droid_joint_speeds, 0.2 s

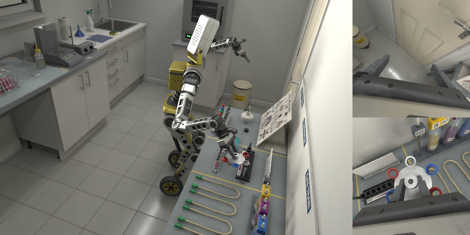R joints -8 54 51 95 -127 83 -6, 372 -657 959, 62 -26 -74, -38 -92 1, 31. L joints -12 85 41 118 -113 85 42, 432 474 1094, 66 26 -71, 37 -93 0, 110. Torso joints 369. Base. Camera 210 -1793 1886, -12 83 -55, 98 19 6

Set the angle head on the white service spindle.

[-0.04, -0.06, -0.13, 0.69, 0.16, 0.30, 0.30, 1.00, 0.00, 0.00, 0.00, 0.00, 0.00, 0.00, 0.00, 0.00, 0.000, 0.000, 0.000, 0.00]
